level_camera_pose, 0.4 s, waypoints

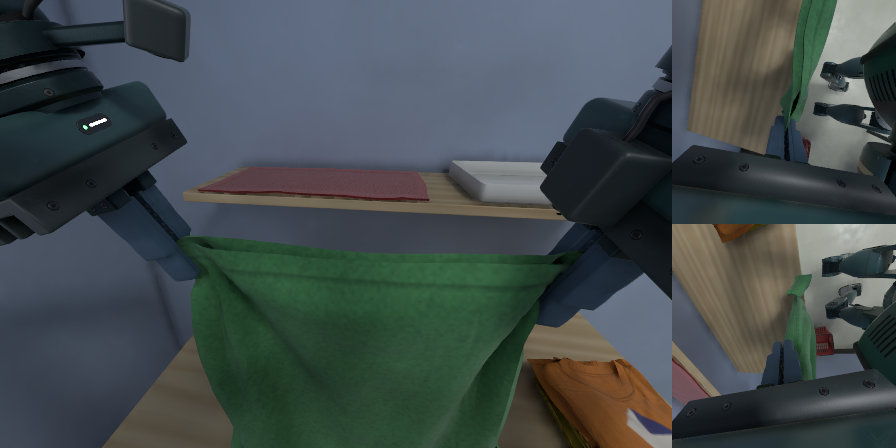R 149 126 146, -10 96 28, -14 26 -96, 3. L -123 113 182, 32 93 20, -14 26 -96, 3. Base. Head 8 24. Camera 1292, 0 41 91, 100 0 0
R537531286490596528486526404003 L469528295532593520486526404003 B500500500 E500500

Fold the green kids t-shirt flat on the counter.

R537538285490596526487525404002 L469535294531593519485525404000
